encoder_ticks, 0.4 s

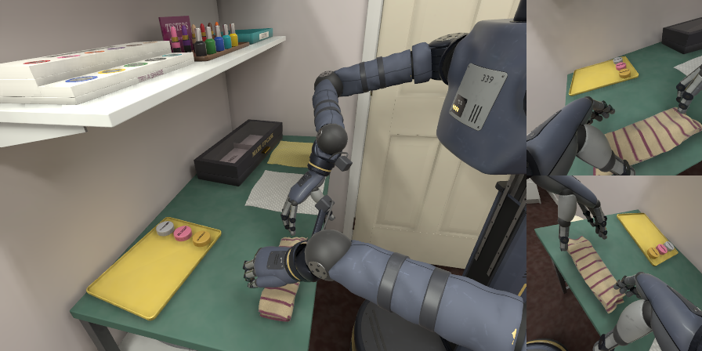R joints 75 20 -98 105 49 -67 84, 458 49 544, -24 11 -96, 95 24 -21, 93, tips 15 -7 125, 21 101 125, 4 101 125, -12 101 122, -28 100 104. L joints 41 56 -57 100 68 -41 30, 541 202 535, -9 -39 -91, -97 24 -1, 93, tips 15 7 124, 21 -101 125, 4 -101 126, -12 -101 122, -27 -98 106. Torso joints 730. Base. Camera 524 623 1021, 8 -86 -50, -100 -6 -6
2902,2271,931,3238,2611,1284,3001,93,15,-7,125,21,101,125,4,101,125,-12,101,122,-28,100,104,2510,2691,1395,3190,2819,1585,2386,93,15,7,124,21,-101,125,4,-101,126,-12,-101,122,-27,-98,106,730,0,0,2048

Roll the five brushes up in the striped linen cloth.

2872,2245,938,3236,2483,1232,3184,93,15,-7,124,21,101,125,4,102,125,-12,101,122,-28,100,105,2510,2690,1395,3189,2819,1585,2386,93,15,7,125,21,-101,126,4,-101,126,-12,-101,122,-28,-100,104,730,0,0,2048
